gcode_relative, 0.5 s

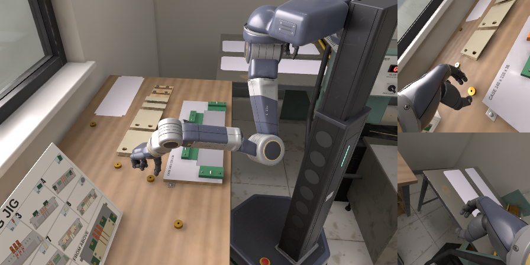R 341 -340 996, -1 0 -100, 94 -34 0, 37, tips 15 21 125, 24 73 126, 6 72 125, -10 41 66, -21 39 59. L 201 569 874, 0 0 -100, -96 -26 0, 39, tips 15 -20 124, 24 -74 125, 6 -74 126, -10 -41 66, -21 -39 60. Base. Camera -470 918 1578, 62 -51 -60, -64 -77 1

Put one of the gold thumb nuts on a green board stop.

T1 G91 G1 X0.0 Y0.0 Z0.0 A0.0 B0.0 C0.0 S36.9
T2 G91 G1 X-0.1 Y-0.5 Z-34.8 A-0.1 B0.2 C-0.5 S39.6
